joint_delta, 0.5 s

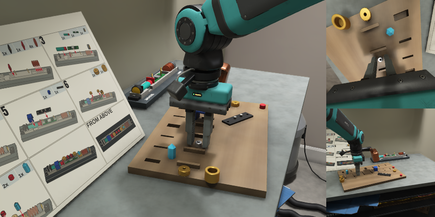R joints 12 -6 124 0 62 61, 539 -105 31, 0 0 -100, 96 29 0, 21. Camera 218 395 358, 58 -71 -40, -77 -64 1

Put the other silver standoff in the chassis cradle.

R501500499500503494486
